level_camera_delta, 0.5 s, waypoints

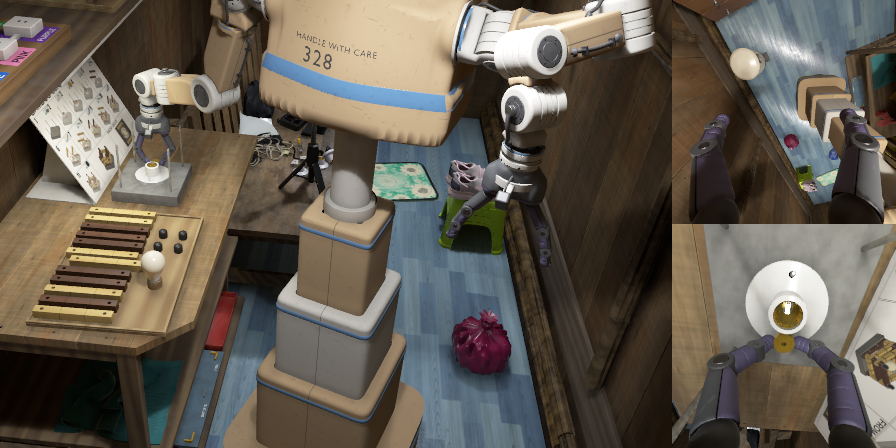R -430 1047 1747, -1 100 -1, -100 -1 -3, 19, tips 0 -18 145, 0 18 146. L 302 646 893, 0 100 0, -92 0 40, 126, tips 0 75 146, 0 -74 147. Base. Camera 1113, 4 57 82, 100 -7 0

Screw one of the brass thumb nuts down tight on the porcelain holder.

R500499500500576499499t500499500i500501500 L500500500500500500500 B499500500
